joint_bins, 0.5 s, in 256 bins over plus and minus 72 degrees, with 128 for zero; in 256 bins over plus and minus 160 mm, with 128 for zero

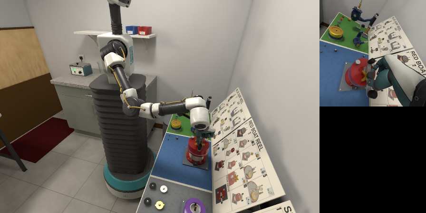R joints 31 38 75 66 -90 -58, 511 -412 171, 0 0 -100, 58 81 0, 11, tips 14 28 125, 15 65 126, 6 43 74, -10 40 66, -22 39 60. Torso joints 425. Base. Camera 334 -1015 712, -6 86 -51, 100 8 2

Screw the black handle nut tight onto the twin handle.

102 127 163 87 157 216 0 130 140 123 130 117 123 128 128 125 128 128 125 129 128 126 128 128 128 128
